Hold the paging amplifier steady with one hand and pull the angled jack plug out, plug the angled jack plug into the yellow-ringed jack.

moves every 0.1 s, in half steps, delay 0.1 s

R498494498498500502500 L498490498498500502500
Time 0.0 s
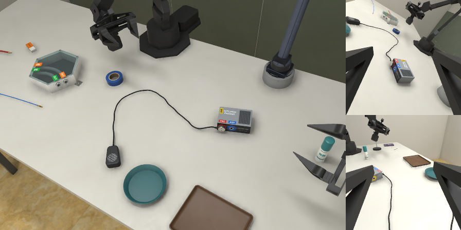C551 R455645439557508418418496442066 L557647345422508562554457573066

R505494493493498516500 L497488505488500509500
R513492483485496536496 L497488515469502519492
R530492467476490567500 L494488528440504536500
R545492453468482595500 L493486543415508550493
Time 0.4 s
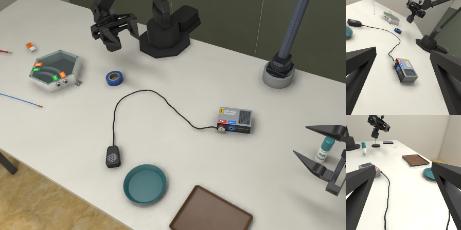C551 R457645437558512419421481441062 L556647346422511562557472577058

R555496445461474613500 L490488549398512557500
R559498442457466620495 L489490552390514559495
R558500440456458618500 L486488550386518560500
R556500438456452616500 L482484549384520560495
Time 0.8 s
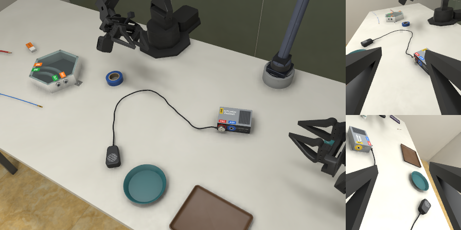C551 R467647428558532425463428441057 L554647354422522558562538569048

R554504437459446611500 L482480547384524560500
R551510435461440609495 L480480549384528560495
R551514435462434605500 L480478547386532558500
R553516435463428602500 L478476548385534556495
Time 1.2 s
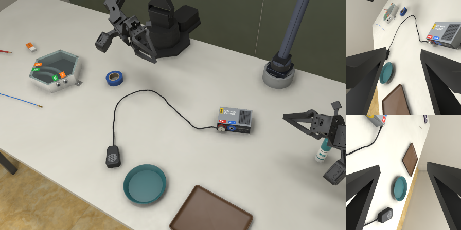C551 R476650419555552435531415458052 L551648362422534553548586516038

R558514436462420598500 L478474548387536554500
R558512436463414594495 L477474546387540554494
R562512435466408589500 L479474546386544552500
R563512435468402585497 L479476546386546550493
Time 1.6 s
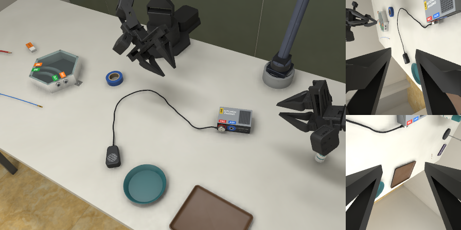C551 R486654410550570449582442501047 L549649370423545546520584450027

R569514432470396578500 L482484549387550545500
R572518427471392574496 L483494555389554543493
R575522424476390567500 L484498557390556539500
R577526422476386560500 L482502557389560537496
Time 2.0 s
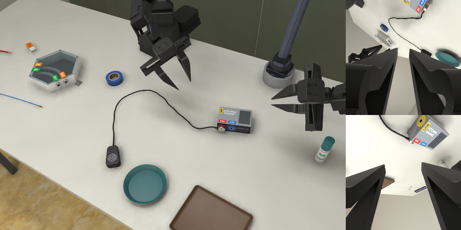C551 R495658401544582464583478552040 L547650377425554539487546412013

R577526422479382554500 L480506556389562535500
R573528424482380549495 L480508556389568535500
R567528430487378542500 L479512554390570532500
R562528439489376535500 L476518550390574528492
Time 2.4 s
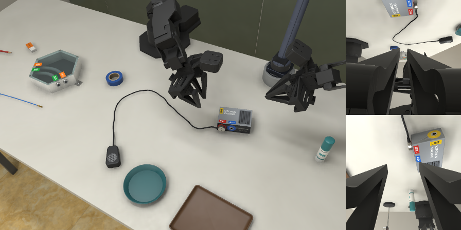C551 R509666388534593485524507597035 L546654387428564528448479417008

R550530450492374528500 L473522545391578526500
R540530460495374522500 L470526539390580522500
R527532474499374515500 L467534534392582520500
R518534488502374510500 L459542529395582517500
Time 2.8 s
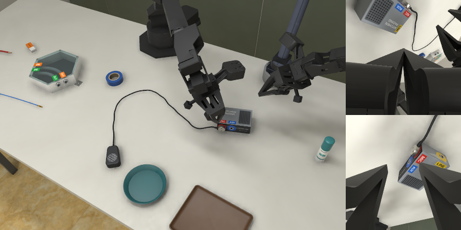C551 R516673381524597505451508587035 L542661394432571518427437473000

R511536502505380503500 L454552522403578513500
R511534512506392499500 L450562513414572511500
R510528516507412494500 L454560506430560507500
R508520517505432493500 L459552501446546506500
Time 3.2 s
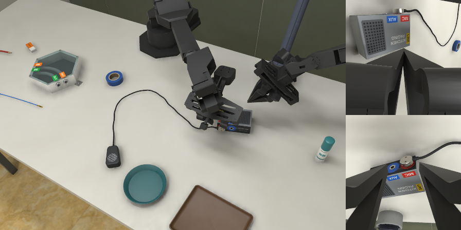C551 R517681383515596522409505540035 L536673396435575509433437539000

R506508511503454495500 L467530501466530505500
R503498503 L478510503483518506500
hold
hold
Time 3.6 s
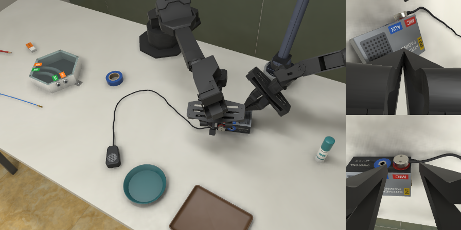C551 R517684385512595528403506522035 L534679395435576506439444556000

L489486505
R506486499495498497500 L487498505
R511488502493500495500 L486510509
R511496506 L482518512501502504500
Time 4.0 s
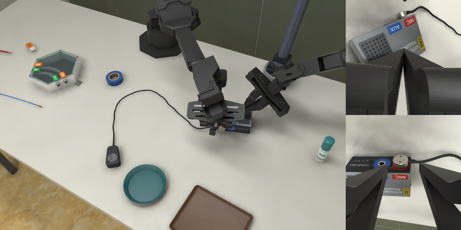C551 R517685385512595528403506522035 L533681396435576506440444557000

R514494507490500494500 L481520514499504506500
R515490505 L481516514
R513490503 L483510514
R513490501 L492514508500504502500
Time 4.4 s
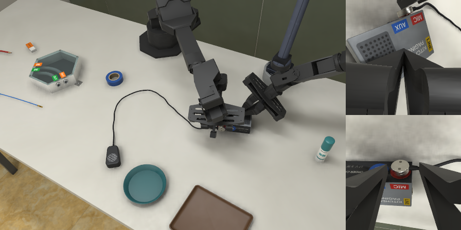C551 R518691387513595528403507522035 L532686396435576506440444558000

R510488500 L500520502500502498500
R510484498 L509536496498498492500
R510482498 L517550492497496488500
L519552492497496486500
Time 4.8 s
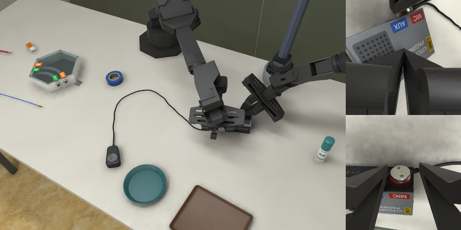C551 R519693388514595527403508522035 L532686397434575506441443557000

hold
hold
hold
R509470496496500499491
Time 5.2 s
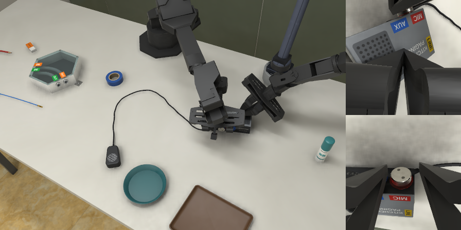C551 R519694388514595526403508522035 L532686397434575506441443557000

R509470496496500501465 L519552492
R511470495 L520552496
R507474494 L520552500495500489500
R486480483494502501500 L524552509495502489500
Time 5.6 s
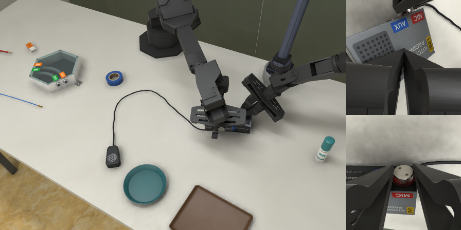C551 R519693388513596526403507522021 L532686397434575506441443557000

R465482471491506504500 L529552518495504489500
R448482458489510505500 L530550526495506489500
R432480450487512505500 L531550530497508488500
R430480444
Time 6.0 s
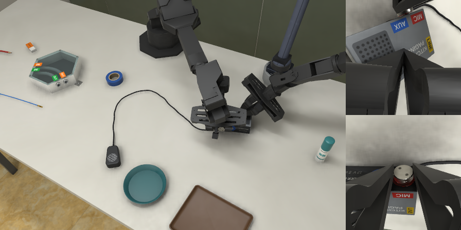C551 R519693387511596526403506522021 L531686397434575506441443557000

R431480446 L531552528
hold
hold
hold
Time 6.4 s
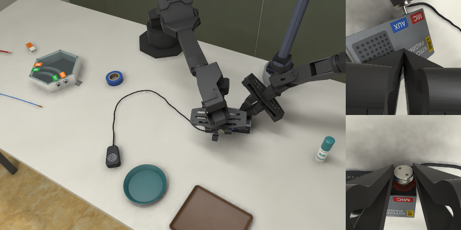C551 R519693385511596525402505522021 L531686397434575506441443557000

hold
R436478453488512501500
R437478448
R446480450488510501500 L529552522495506487500
R456480458492506500500 L528552516495504487500
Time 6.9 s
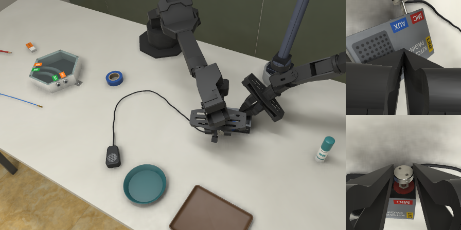C551 R518693383511596524403506522021 L531686397434575506441443557000

R470482466495504497500 L524552507495502487500
R485486477499502496500 L522554499495498487500
R493488479502500498500 L521554493
R500488482 L520554489
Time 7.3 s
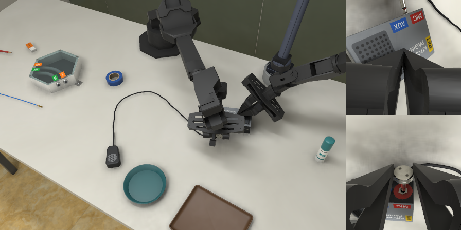C551 R516693380512596524403506523021 L531686397434575506441443557000

R507486484 L520554489495498487500
R507484484
hold
hold
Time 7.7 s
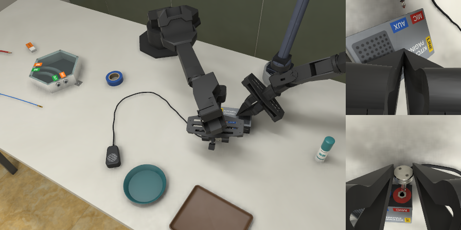C551 R516693378512596525403506522021 L531686397434575506441443557000

R505484493
R505484493
hold
hold
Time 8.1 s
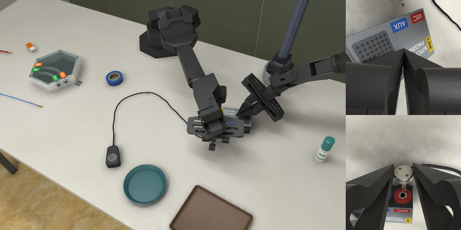C551 R517693378512596525403506522021 L531686397434575506441443557000

R494476493496512499500
R482470494498524502500
R469466497499542504500
R457456499499556506500
